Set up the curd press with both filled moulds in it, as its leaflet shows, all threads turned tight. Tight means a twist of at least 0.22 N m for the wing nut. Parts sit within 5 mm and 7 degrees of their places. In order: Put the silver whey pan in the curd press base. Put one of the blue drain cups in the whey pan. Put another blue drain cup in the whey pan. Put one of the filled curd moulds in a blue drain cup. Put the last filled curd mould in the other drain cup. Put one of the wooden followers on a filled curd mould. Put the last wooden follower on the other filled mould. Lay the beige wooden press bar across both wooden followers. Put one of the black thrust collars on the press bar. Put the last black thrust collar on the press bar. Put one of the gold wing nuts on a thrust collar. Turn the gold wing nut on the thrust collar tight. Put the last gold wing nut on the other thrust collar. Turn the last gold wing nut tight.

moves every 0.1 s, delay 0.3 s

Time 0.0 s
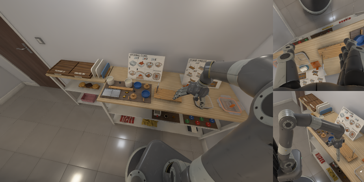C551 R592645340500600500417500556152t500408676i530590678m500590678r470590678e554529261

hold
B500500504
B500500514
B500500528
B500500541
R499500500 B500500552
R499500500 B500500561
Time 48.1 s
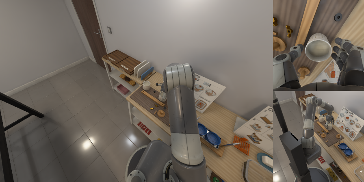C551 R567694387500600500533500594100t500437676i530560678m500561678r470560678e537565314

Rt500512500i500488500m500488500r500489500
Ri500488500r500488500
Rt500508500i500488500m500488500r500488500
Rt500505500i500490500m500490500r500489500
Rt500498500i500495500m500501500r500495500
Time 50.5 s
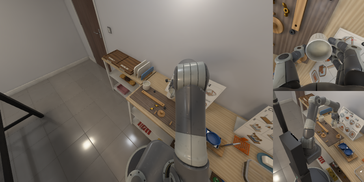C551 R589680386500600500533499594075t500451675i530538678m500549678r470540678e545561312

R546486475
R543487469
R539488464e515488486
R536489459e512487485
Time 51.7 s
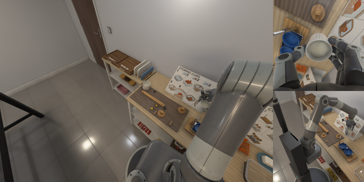C551 R638667340500600501534499594075t500451675i530538678m500549678r470540678e568546292

R509501446
R508502446e502491481
R506505448
R505508452
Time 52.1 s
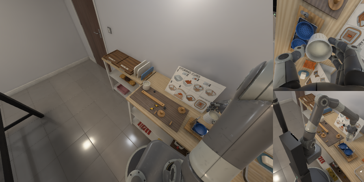C551 R643667316500600501534499594075t500451675i530538678m500549678r470540678e571540281

R503511462
R502513471500501500500
R501512483
R501510492
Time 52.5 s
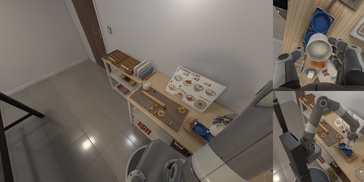C551 R645671292500600501534499594075t500451675i530538678m500549678r470540678e573536272

hold
R500501500
hold
hold
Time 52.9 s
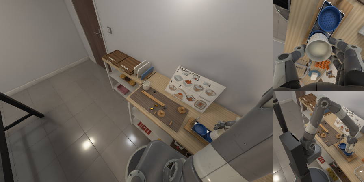C551 R646675287500600501535499594075t500451675i530538678m500549678r470540678e576537272

hold
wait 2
R500506500500499499500
R500512500
R500515499
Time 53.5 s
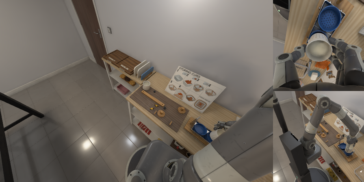C551 R646675287500600501535499594075t500451675i530538678m500549678r470540678e576537272

R500514499
R499514500
R499513500
R500511500
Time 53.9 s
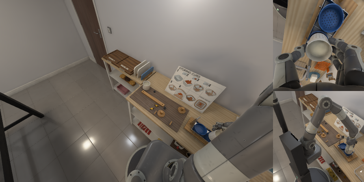C551 R646681287501600501534499594075t500451675i530538678m500549678r470540678e578539274

R500509500
R500505499
hold
hold
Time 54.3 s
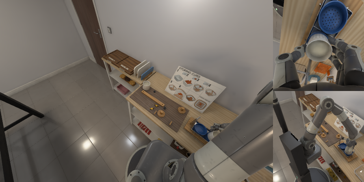C551 R646687287501600501534499594075t500451675i530538678m500549678r470540678e582542277

R500499500
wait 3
R500500500t500523496i500492499m500482498r500489498
Rt500510499i500497499m500493499r500495499
Rt500499500i500501500m500501500r500501500
Rt500498500i500502500m500502500r500502500
Rt500497500i500503500m500503500r500503500
Rt500497500i500504500m500503500r500504500
Rt500490500i500516500m500509500r500515500
Rt500489500i500518500m500510500r500517500
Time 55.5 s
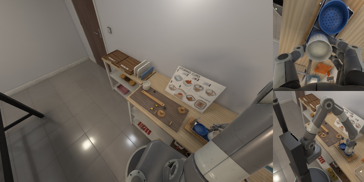C551 R646687287501600501534499594079t500449675i530540678m500551678r470542678e583542277

Rt500492500m500506500r500513500
Ri500506500m500501500
hold
hold
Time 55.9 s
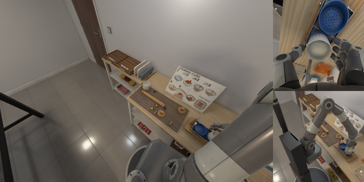C551 R646687287501600501534499594097t500440676i530556678m500560678r470556678e583542277

Rm500499500
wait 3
R500492500t500499500i500501500m500501500r500501500
R498484501
R492477508
R485474516
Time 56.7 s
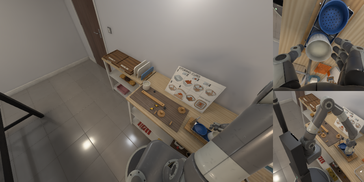C551 R646687287501600501534499594099t500438676i530559678m500560678r470560678e583542277

R476478528
R469483537499501500500
R465487541
R464490542
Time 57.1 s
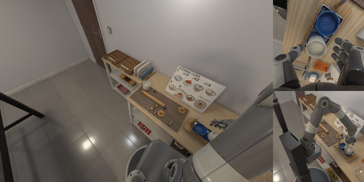C551 R641677292502600501534498594100t500438676i530560678m500561678r470560678e575537273

R464492541
R464493541500501501500
R464493542e482501508
R464494541e482502510
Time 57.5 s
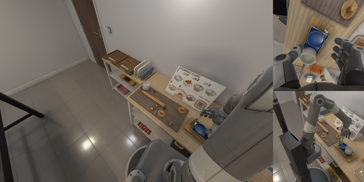C551 R626671310502600500535499594100t500438676i530560678m500561678r470560678e564534273

R463495542
R464496541
R464497541
R464497542501501501500
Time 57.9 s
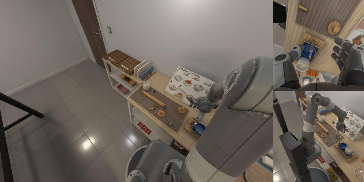C551 R610668329502600500536500593100t500438676i530560678m500561678r470560678e556535276

R463497542
R463498541
R464499541e483512519
R464499542
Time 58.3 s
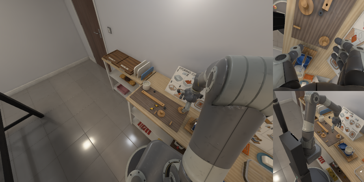C551 R594667348501600500537500593100t500438676i530560678m500561678r470560678e550537282

R463499542500501500500
R463500541
R464501541
R464501542
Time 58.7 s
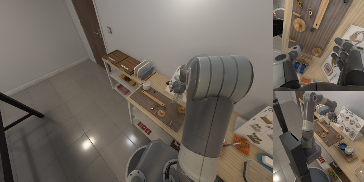C551 R577666366501600500537500593100t500438676i530560678m500561678r470560678e542542291

R464502542501500501500
R464503541
R464504541e485527523
R464505542501501500500
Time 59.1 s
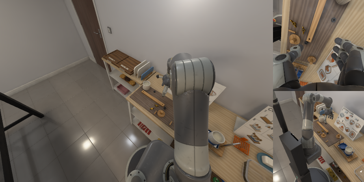C551 R561667385501600499538500593100t500438676i530560678m500561678r470560678e536550300

R464506542
R465508541
R467511539
R469513536
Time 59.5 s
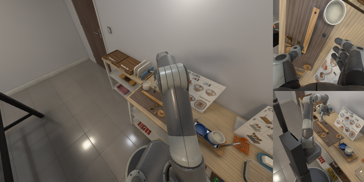C551 R545668404501600499539501592100t500438676i530560678m500561678r470560678e530563311

R475516529501501501500
R482517521
R491515513
R497511506
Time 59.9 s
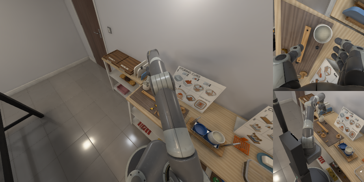C551 R531673420501600499539501592100t500438676i530560678m500561678r470560678e527582323

R500506502
hold
hold
hold
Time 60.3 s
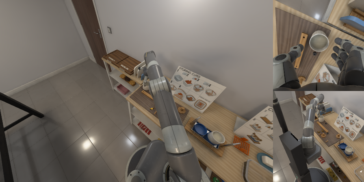C551 R527680425500600499540501592100t500438676i530560678m500561678r470560678e528595328

R500500500
hold
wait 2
R500505500
R500512500
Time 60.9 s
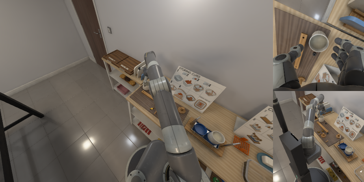C551 R527680425500600500540500592100t500438676i530560678m500561678r470560678e528595328

R500519501
R500521501
R500521500
R500517500
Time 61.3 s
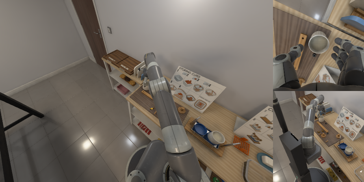C551 R527683425500600500540500592100t500438676i530560678m500561678r470560678e528596328

R501513500
R501509500
R500504500
hold
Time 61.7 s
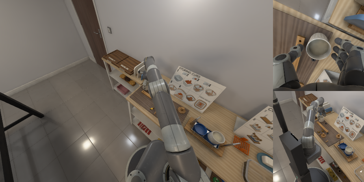C551 R527692425500600500540500592100t500438676i530560678m500561678r470560678e528600329

hold
hold
Rt500505500i500495500m500496500r500496500
Rt500512500i500488500m500488500r500488500
Ri500488500m500488500r500488500
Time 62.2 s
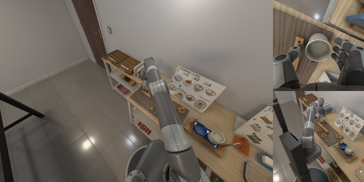C551 R527694425500600500540500592100t500438676i530560678m500561678r470560678e528601329

Rt500508500i500488500m500488500r500488500
Rt500505500i500495500m500490500r500495500
Rt500499500i500495500m500501500r500495500
Ri500496500r500495500
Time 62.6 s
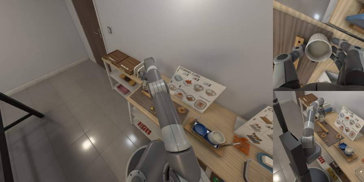C551 R527694425500600500540500592080t500447676i530549678m500551678r470550678e528601329

Rt500510499i500496499m500495499
Rt500521498i500492499m500488499r500492499
Rt500528495i500488498m500484498r500489498
Ri500490499m500483498r500489498
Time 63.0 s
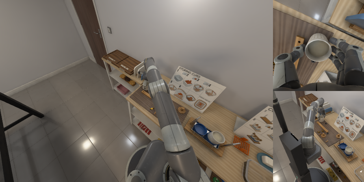C551 R527694425500600500540500592080t500447676i530543678m500551678r470543678e528601329

Rt500528494i500489498m500479497r500485497
Rm500478497
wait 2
R502492498
R505484494
R512476486
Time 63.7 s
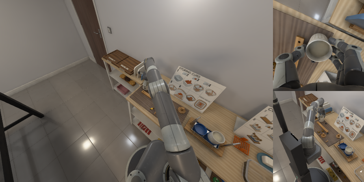C551 R527694425500600500540500592075t500452676i530539677m500550678r470541678e528601329

R519472478
R525470470e498450479
R529471465
R531473462
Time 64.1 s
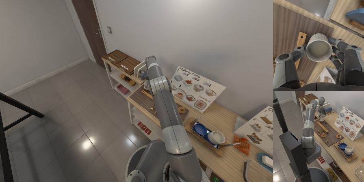C551 R531687421500600500540500592075t500452676i530539677m500550678r470541678e528593327

R533474462
R534475461499501499500
R534476461
R534478461499501500500
